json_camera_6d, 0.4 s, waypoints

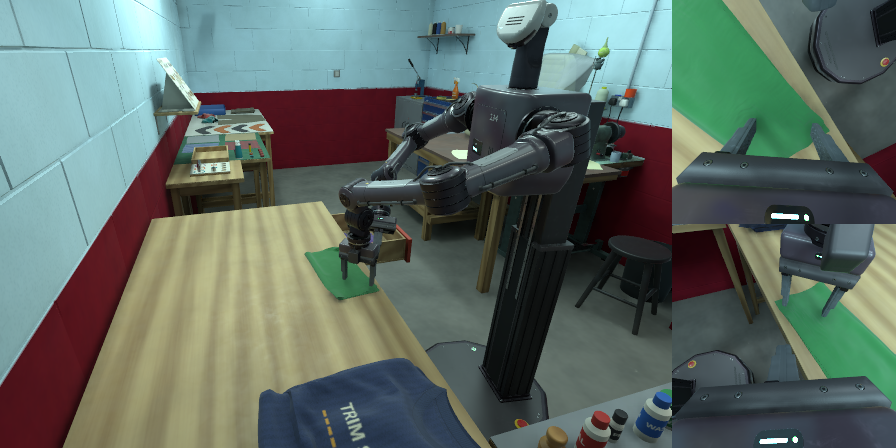R 135 88 1245, -15 91 -38, -99 -15 2, 0. L 69 168 1155, 1 91 42, 91 17 -38, 78. Base. Camera 1463, 0 -91 -42
{"right": {"position": [0.135, 0.088, 1.245], "rotation": [0.034, -0.379, -0.925, -0.989, -0.147, 0.024], "gripper": 0.000}, "left": {"position": [0.069, 0.168, 1.155], "rotation": [0.414, -0.388, 0.823, 0.910, 0.166, -0.380], "gripper": 0.078}, "base": [0.000, 0.000, 0.000]}

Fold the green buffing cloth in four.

{"right": {"position": [0.135, 0.088, 1.245], "rotation": [0.034, -0.379, -0.925, -0.989, -0.147, 0.024], "gripper": 0.000}, "left": {"position": [0.065, 0.165, 1.147], "rotation": [0.270, -0.405, 0.874, 0.963, 0.110, -0.247], "gripper": 0.036}, "base": [0.000, 0.000, 0.000]}
